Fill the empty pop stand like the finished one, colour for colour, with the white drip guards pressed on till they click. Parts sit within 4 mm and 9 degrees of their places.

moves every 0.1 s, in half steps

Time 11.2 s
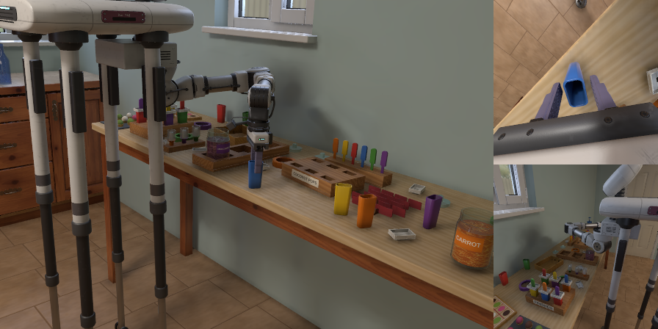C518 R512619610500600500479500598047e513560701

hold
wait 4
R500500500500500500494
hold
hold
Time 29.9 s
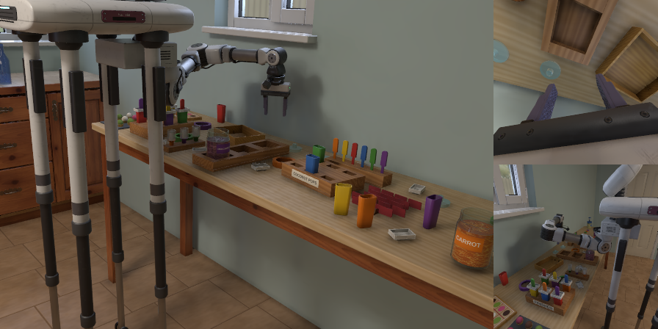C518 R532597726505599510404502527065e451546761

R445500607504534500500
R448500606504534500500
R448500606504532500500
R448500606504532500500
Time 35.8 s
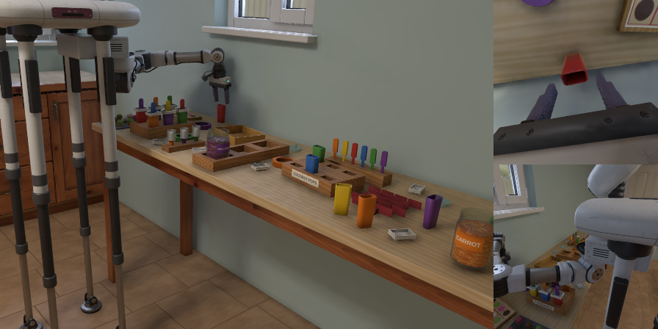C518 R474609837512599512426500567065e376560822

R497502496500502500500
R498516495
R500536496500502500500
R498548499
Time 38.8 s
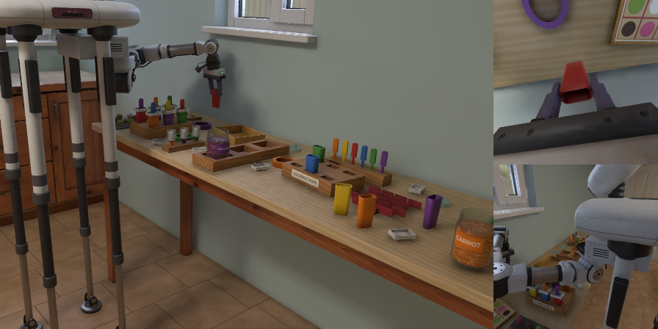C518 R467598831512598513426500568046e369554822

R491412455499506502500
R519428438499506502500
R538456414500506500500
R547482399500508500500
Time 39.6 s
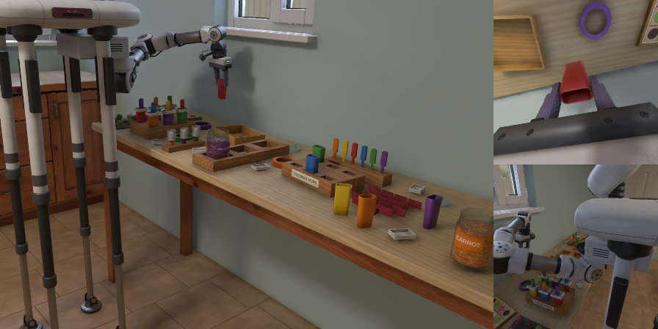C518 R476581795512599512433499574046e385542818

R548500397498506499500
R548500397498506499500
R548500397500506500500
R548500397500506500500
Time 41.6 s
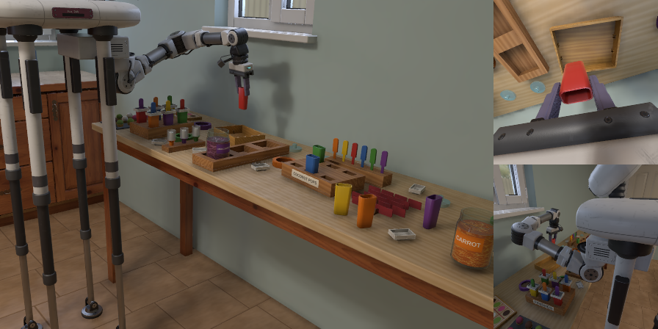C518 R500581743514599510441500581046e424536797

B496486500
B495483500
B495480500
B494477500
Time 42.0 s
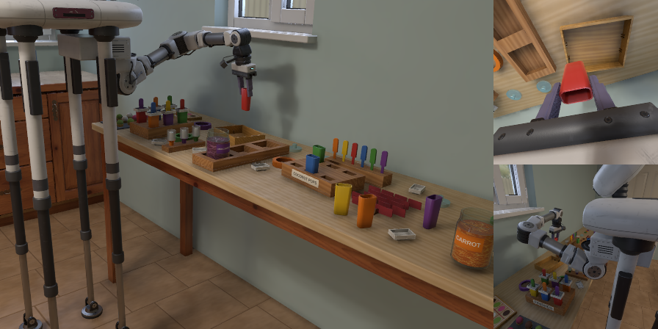C518 R503581736514599510441500581046e428536791

B493475500
B492472500
B492469500
B492466500
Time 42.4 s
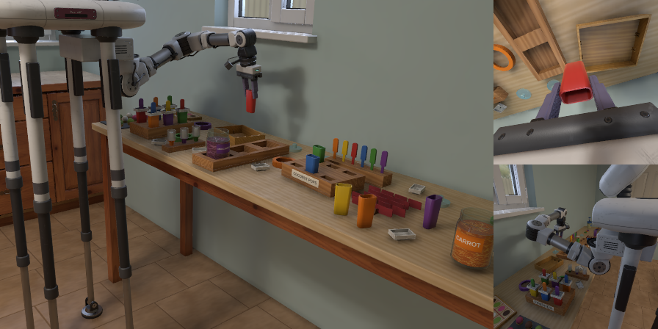C518 R509581725514599510441500581046e433536781

B491464500
B490462500
B489461500
B489459499
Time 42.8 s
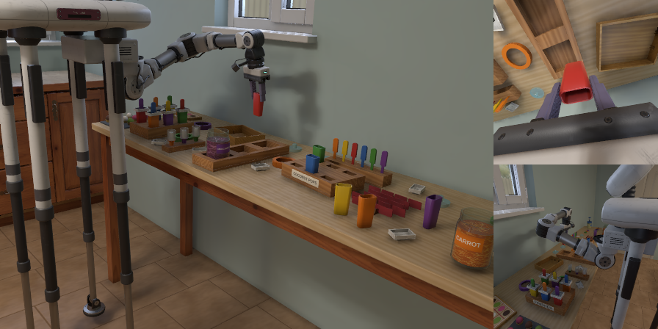C518 R516581711514599510441500581046e440536767

B489457499
B488455500
B488454500
B487453500
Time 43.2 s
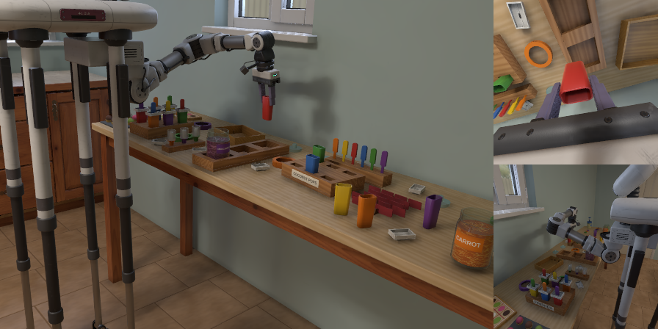C518 R524581696514599510441500581046e448536751

B487452500
B487451500
B487451500
B487451500
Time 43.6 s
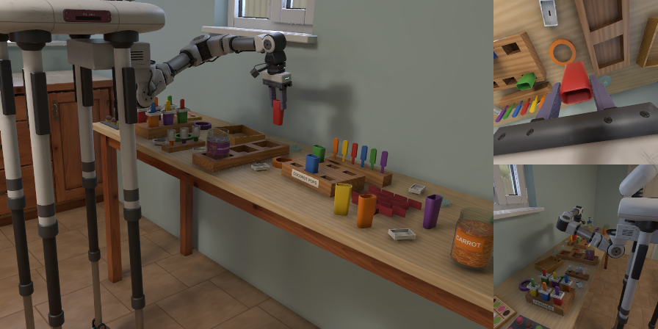C518 R534581676514599510441500581046e458536733

B487451500
R500500500 B487451500
B487451499
B488452499
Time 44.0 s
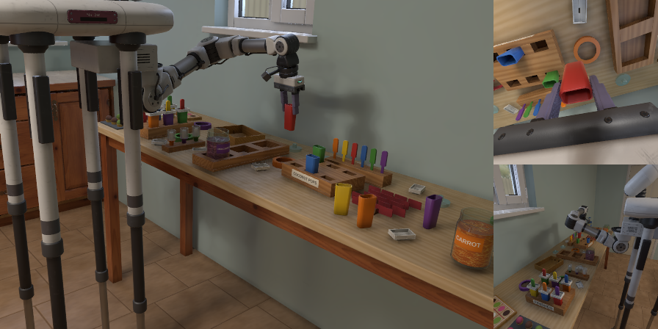C518 R543581658514599510441500581046e467536714

B488453500
B488454500
B488455500
B488456500
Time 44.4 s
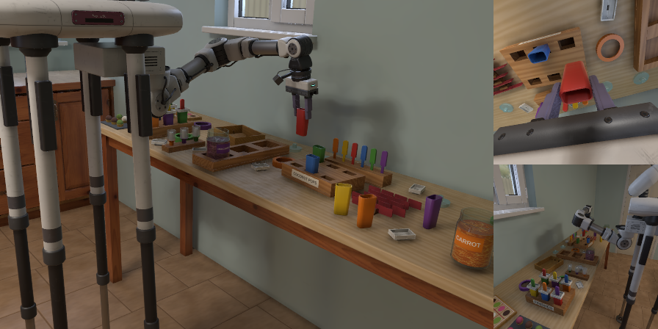C518 R552581641514599510441500581046e476536697

B489458500
B490460500
B490462500
B490464500
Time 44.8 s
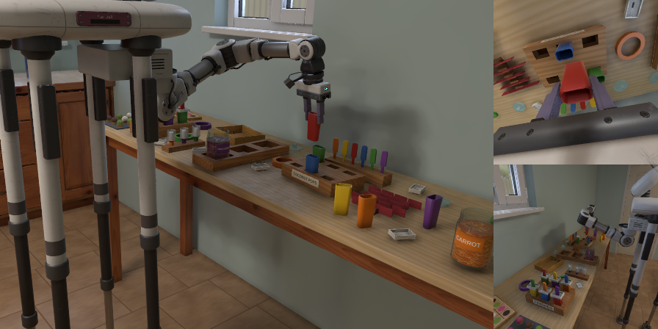C518 R560581626514599510441500581046e484536682

B491467500
B492469500
B493472500
B493474500
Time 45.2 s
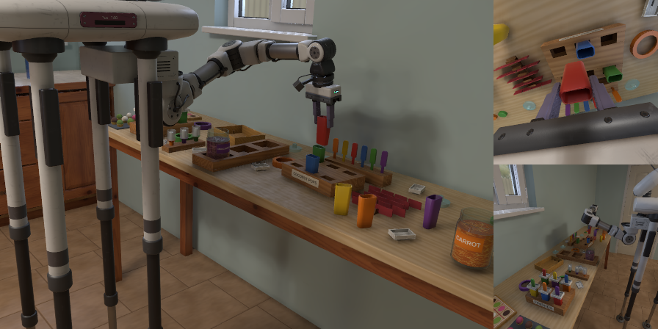C518 R565581616514599510441500581046e490536670

B494477499
B494480500
B496483500
B496486500
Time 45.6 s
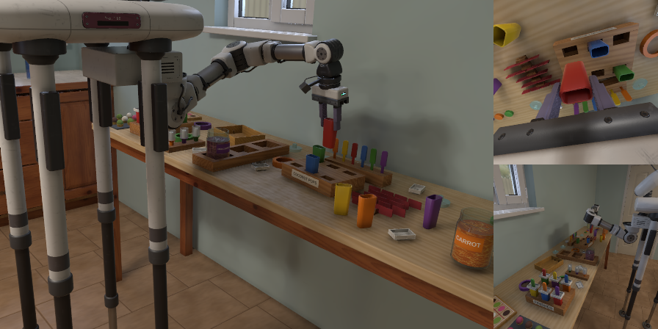C518 R569581607514599510441500581046e494536662

B497489500
B498492500
hold
hold
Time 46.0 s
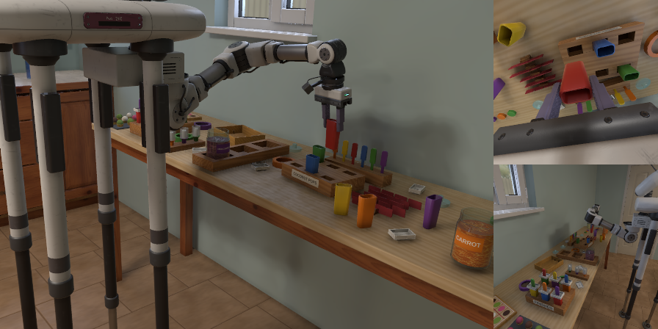C518 R571581605514599510442500581046e495536659

hold
hold
hold
hold
hold
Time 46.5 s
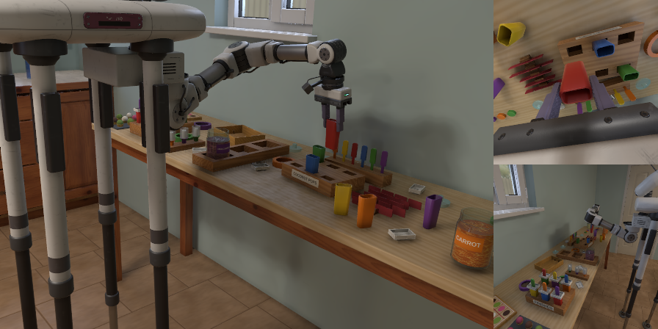C518 R570581605514599510442500581046e495536659

R501524503
R504550506
R504572506
R501574503
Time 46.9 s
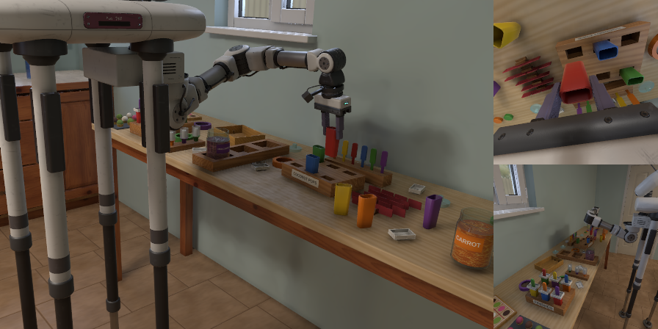C518 R571589606514599510441500581046e496540661

R500566500
R500552500
R500530500
hold
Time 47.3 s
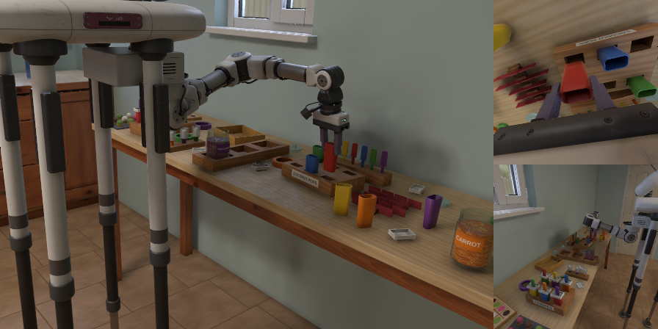C518 R571600606514599510441500581046e497545662

hold
hold
R500524500
R499550502
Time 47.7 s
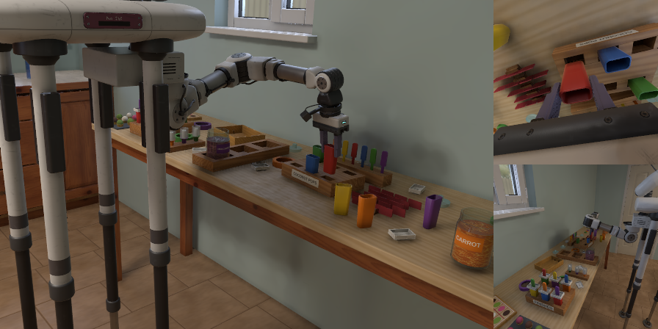C518 R571603606514599510441500581046e497545662

R497562501
R497556501
R498546499
R500534500
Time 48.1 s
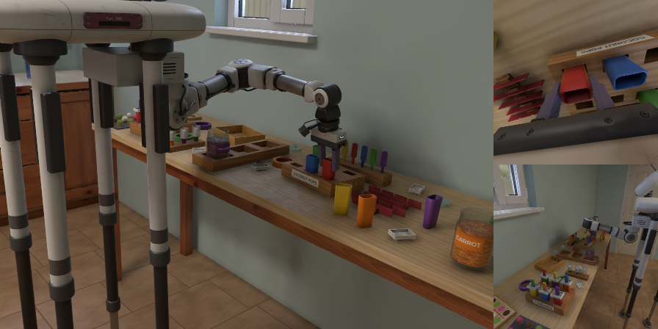C518 R571613606514599510441500581046e497550664

R500518500
hold
hold
R500500500500498500510
R500500500500498500508
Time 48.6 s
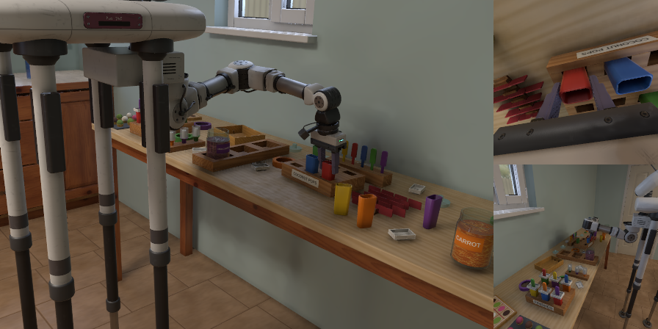C518 R571615606514599510441501581046e498551664

hold
hold
hold
hold
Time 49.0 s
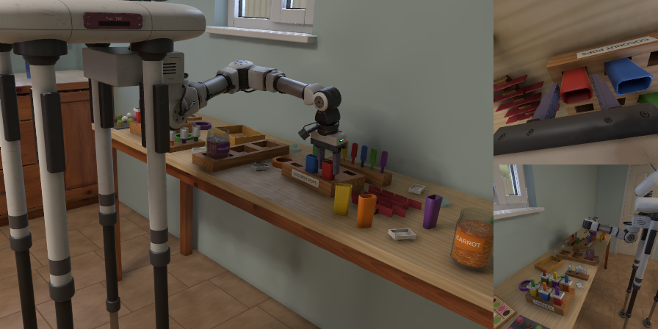C518 R571615606514599510441500581054e498551664

hold
hold
R500470500500502500493
R502440496499504502500
R503424481498516504500
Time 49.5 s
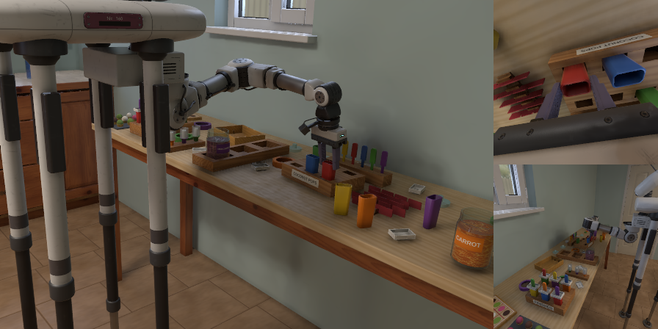C518 R571610606514599509442500581047e497549663

R505432462497528505500
R508452448496536507500
R507470441498538508500
R507484432497540510500
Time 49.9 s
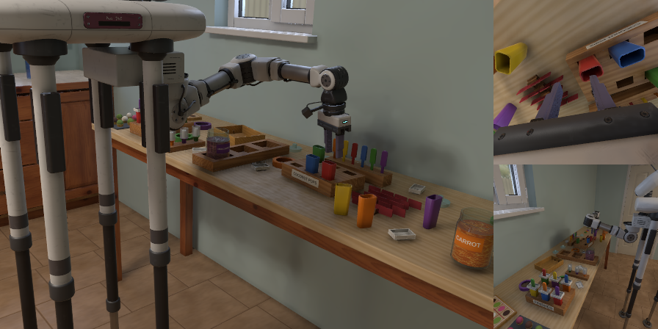C518 R572599596511599505461500592047e502546658

R508492424498540508500
R510498416498540508500
R509500413498538508500
R507506417497538510500
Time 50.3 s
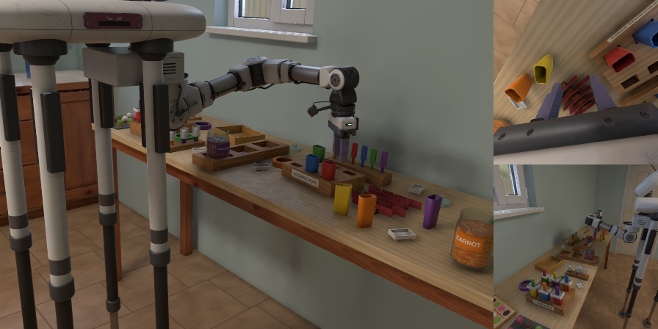C518 R573598580506600501488499599047e511547649

R507512426498538508500
R508522433499538506500
R507532441500538504500
R505542458498534504500
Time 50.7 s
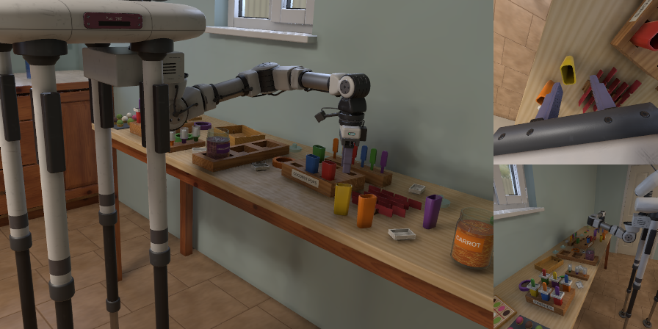C518 R575602566501600500515500599047e520550639

R502544477499526502500
R502530492500514500500
R500512496
hold
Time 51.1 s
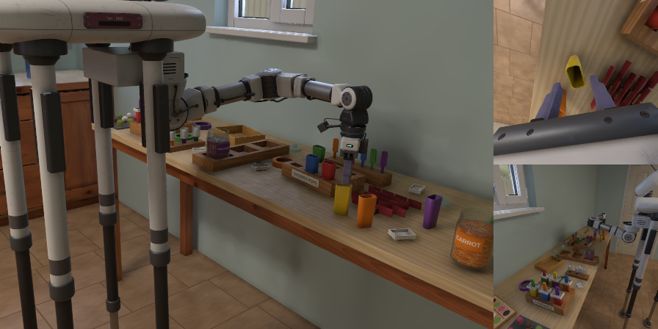C518 R575608563500600500527500596047e522554637

hold
hold
R496508503500492500500
R493518505500488500500
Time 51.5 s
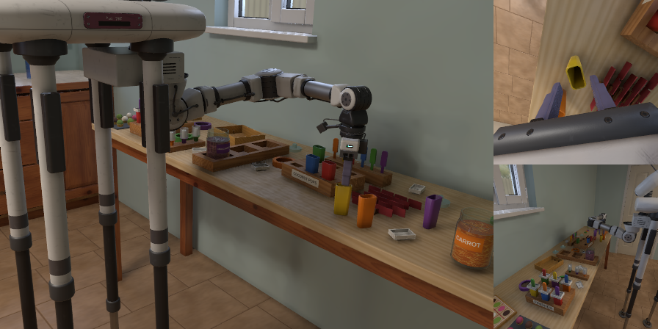C518 R575609563500600500525500597047e521554637

R493532505500488500500
R496540503
R499542502
R500534500
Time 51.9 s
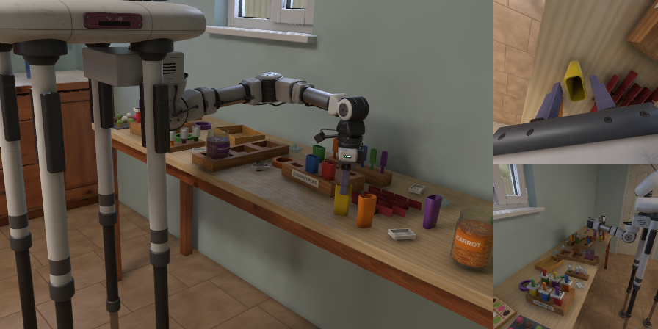C518 R574617564500600500520500598047e521557638

R500520500
hold
hold
R500500500500500500476
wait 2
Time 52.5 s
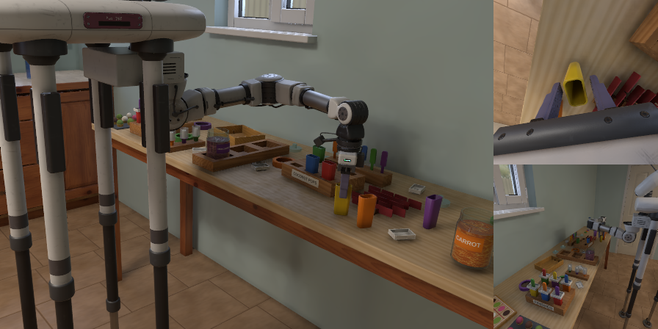C518 R574619564500600500520500598047e521559638

hold
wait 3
R500500500500500500494
hold
hold
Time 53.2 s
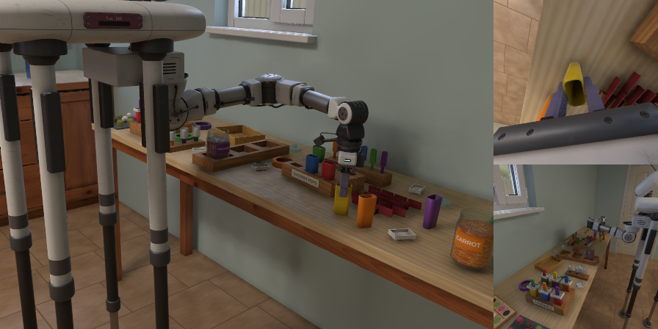C518 R574619564500600500520500598027e521559638

R500470500500498500500
R500438500500494500500
R500420500500482500500
R500426500500470500500
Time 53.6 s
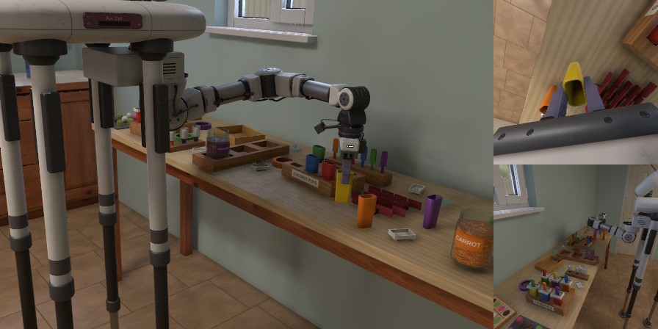C518 R574609564500600500515500599027e521554638

R499430502500462500500
R498432504500460500500
R497436510500458500500
R495442515500458500500
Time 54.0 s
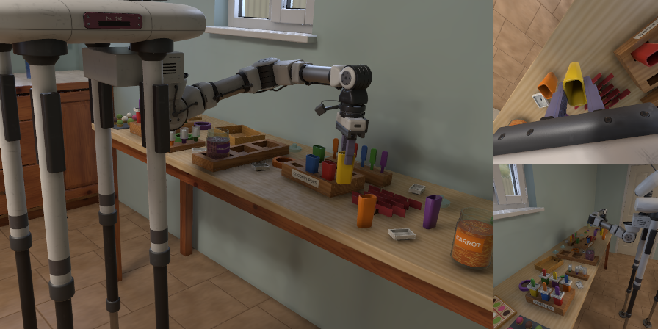C518 R573594565500600500484500599027e519546637

R493450523500458500500
R490456529500458500500
R487464536500458500500
R484472541500460500500
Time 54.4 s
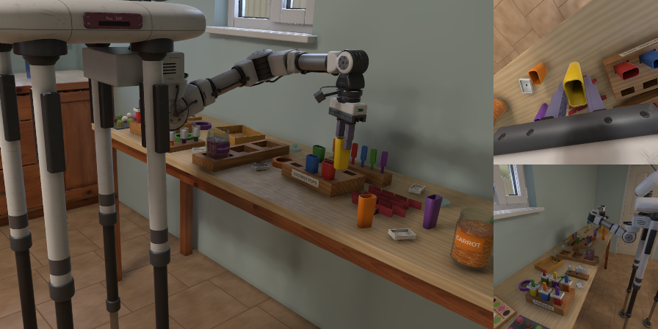C518 R571585571500600500456500590027e515540640

R483478548500460500500
R481484553500460500500
R479490561500458500500
R476496566500458500500
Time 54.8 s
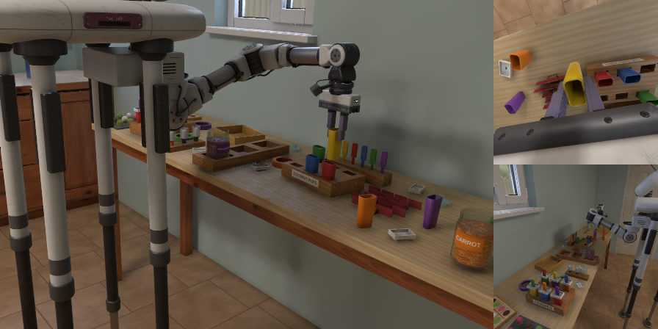C518 R567582582501600500432501574027e507537648

R476498568499458502500
R474500567501460503500
R475500570502460501500
R475502570502460501500
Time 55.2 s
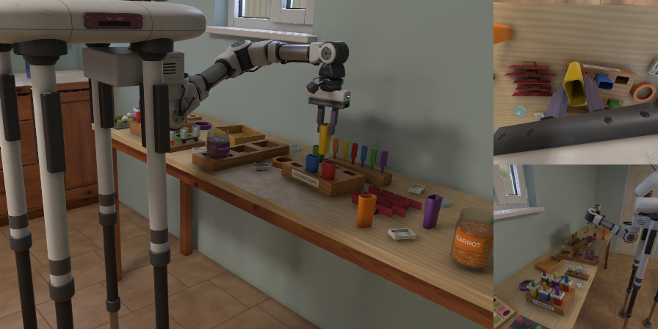C518 R562582596500600500414500551027e498535657

R475500570500458500500
R475500570500458500500
R476500568500458500500e454518540
R476500568500460500500e459526538
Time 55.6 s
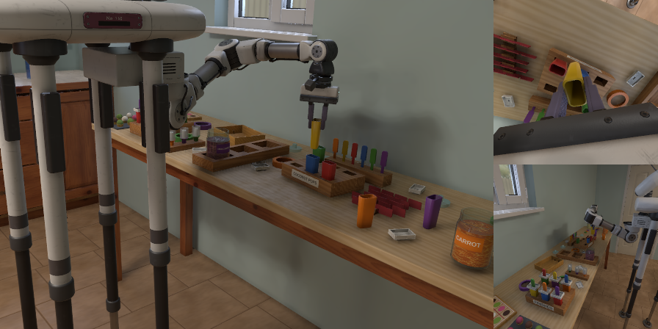C518 R557582610500600499403500524027e487535665

R476502568500460500500e455518533
R476502568502460501500
R476506562500458500500
R481510557500458500500
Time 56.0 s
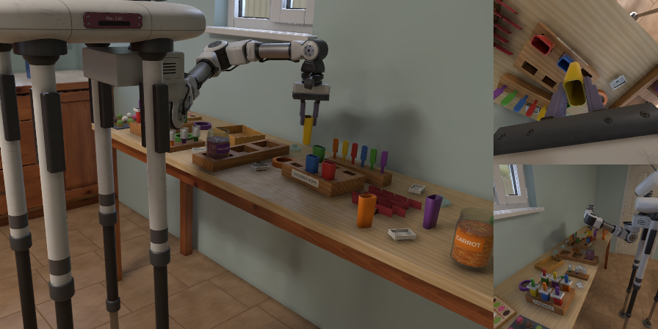C518 R553583622500600500400500499027e477537671

R482518551500458500500
R484522546502460501500
R485532539502460501500
R488538534500460500500
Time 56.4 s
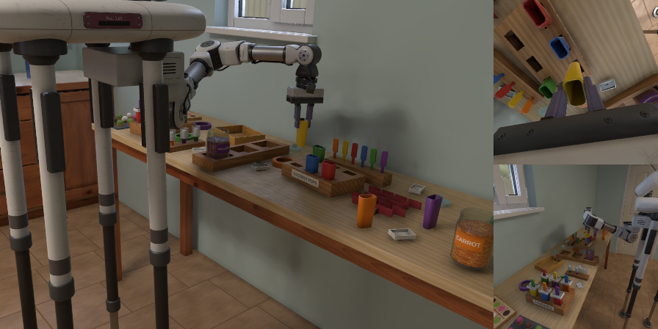C518 R550587632500600500404500471027e470537673

R489548526500458500500
R493552519500460500500
R497552512500466500500
R498542504500474500500
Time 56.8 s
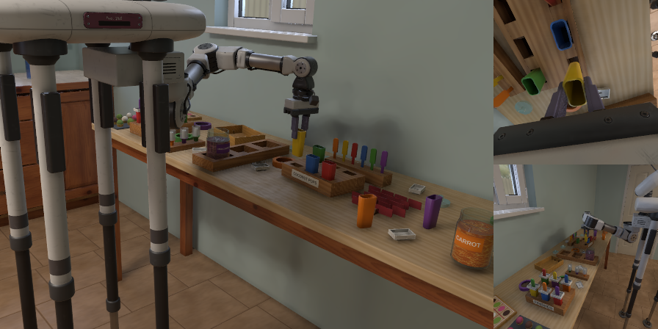C518 R549599636500600500417500444027e467540675

R500524500
R500508500500496500500
R500500500
hold
hold
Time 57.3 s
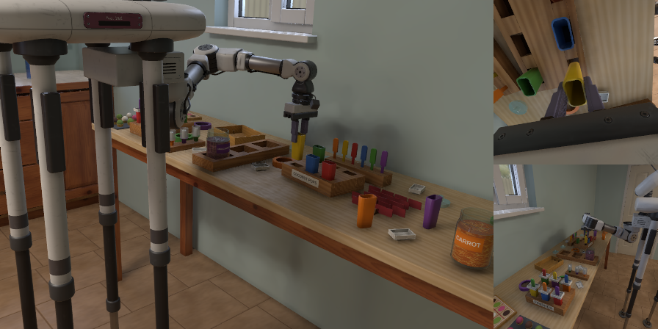C518 R549601636500600500419500441027e467541676

R501506503
R505518504
R505534504
R502548501
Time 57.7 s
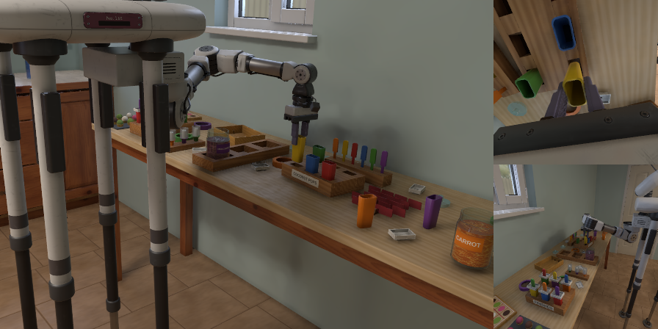C518 R549604637500600500419499441027e467542676

R497552501
R497546501
R500536500
R500528500500500500516
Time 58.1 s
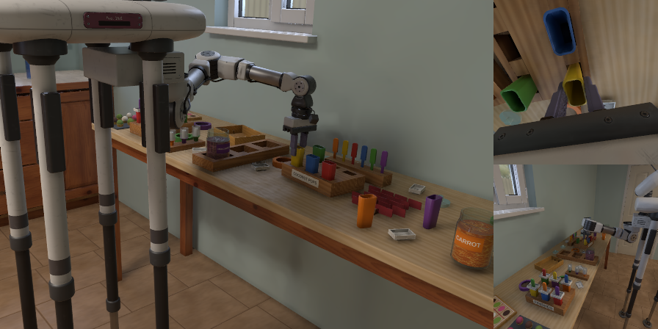C518 R549613637500600500419499441027e468546677

R500516500
hold
hold
hold
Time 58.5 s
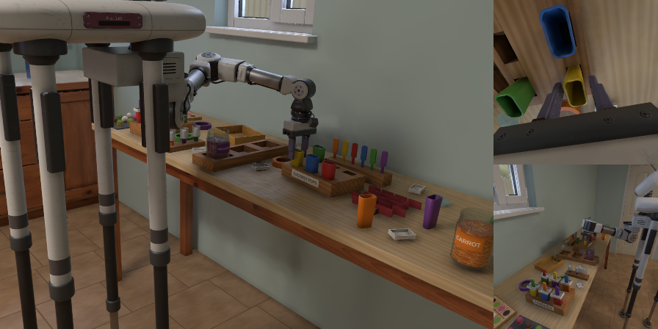C518 R549615637500600500419500441043e468547678

hold
hold
hold
hold
R500470500500500500504
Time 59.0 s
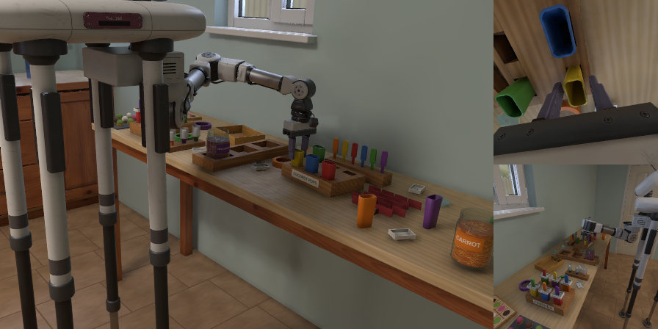C518 R549615637500600500419499441043e468547678

R502442496500498500500
R510422480501486498500
R518428460500474500500
R525448441500466500500e545486480
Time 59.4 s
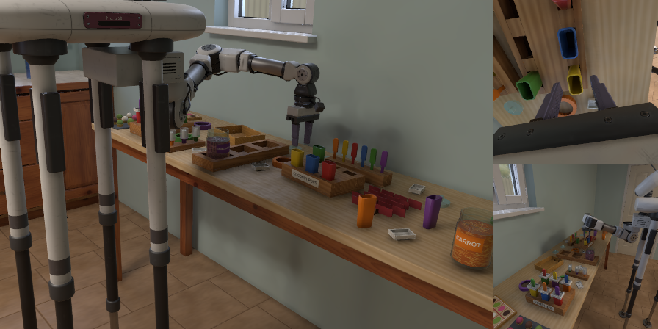C518 R551601632500600500427500432047e470540675

R530470430500462500500e560502478
R535488415500462500500e568500471
R539494406500462500500e576488459
R541498398501464498500e585510459
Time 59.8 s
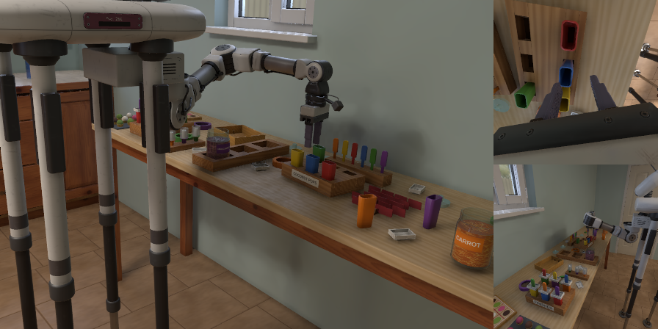C518 R558598614500600500447500415047e483540669

R542498396501464498500e587514454
R544500397500464500500e583506445
R543500399500462500500
R542500396501464498500
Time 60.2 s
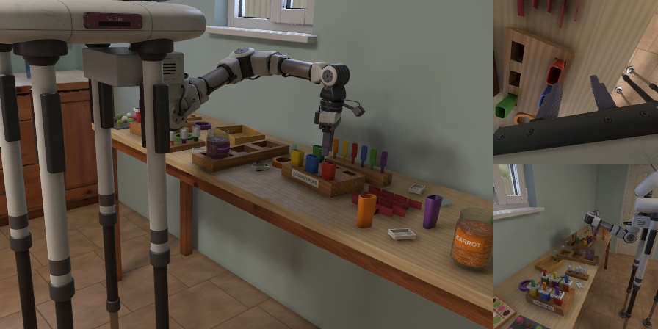C518 R567598593499600500471500404047e499541658

R542500396501464498500
R544500397501464498500
R544500397498464499500
R542498396499464497500
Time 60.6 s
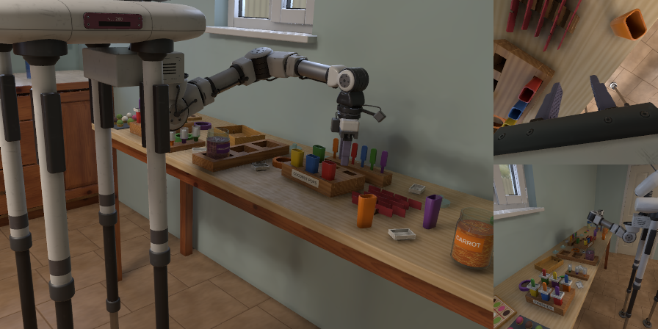C518 R575598572499600500495500400047e513539642

R541500398499464497500
R541502402501462498500
R539508408500462500500
R534518417500462500500
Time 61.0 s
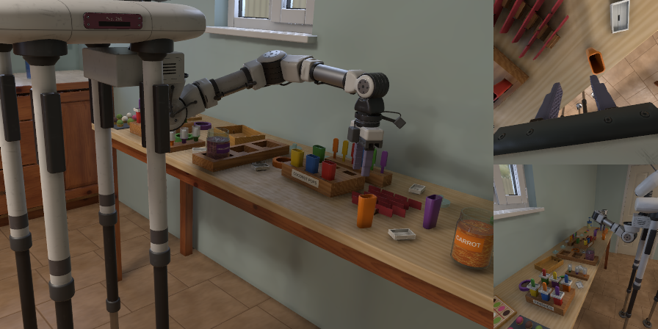C518 R583599552499600500521500402047e523539624

R529530427499464497500
R522542451499470497500
R512548470499478497500
R505534489500488500500
